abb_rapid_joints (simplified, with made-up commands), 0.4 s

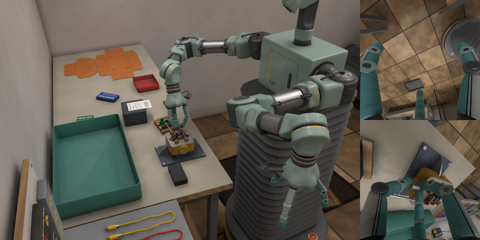R joints 74 54 -78 112 -114 85 128, 473 -178 93, 5 38 -93, 11 92 38, 12, tips 0 -27 147, 8 2 144, -7 2 144. L joints 88 -9 69 105 31 142 119, 426 459 217, 0 0 -100, 0 -100 0, 142, tips 0 82 147, 71 -41 147, -71 -41 147. Torso joints 340. Base. Camera 942 894 903, -34 -76 -55, -90 43 -4
T_ROB_R: MoveAbsJ [74.2,54.0,-77.9,112.2,-113.8,85.4,127.6], v10, fine, tool0;
T_ROB_R: g_MoveTo 12.2;
T_ROB_R: Set_thumb [0.0,-26.9,146.8];
T_ROB_R: Set_index [7.6,1.8,144.2];
T_ROB_R: Set_middle [-7.4,1.7,143.6];
T_ROB_L: MoveAbsJ [88.2,-9.2,69.0,104.7,31.4,142.5,118.6], v10, fine, tool0;
T_ROB_L: g_MoveTo 142.1;
T_ROB_L: Set_thumb [0.0,82.0,146.6];
T_ROB_L: Set_index [71.1,-41.0,146.5];
T_ROB_L: Set_middle [-71.1,-41.0,146.5];
Set_torso [340.4];
Set_base [0.0,0.0,0.0];

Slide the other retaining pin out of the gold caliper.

T_ROB_R: MoveAbsJ [73.6,59.2,-77.5,111.5,-111.4,85.4,121.6], v100, fine, tool0;
T_ROB_R: g_MoveTo 17.9;
T_ROB_R: Set_thumb [0.0,-26.8,146.6];
T_ROB_R: Set_index [-10.3,-4.9,132.9];
T_ROB_R: Set_middle [11.8,-6.2,130.0];
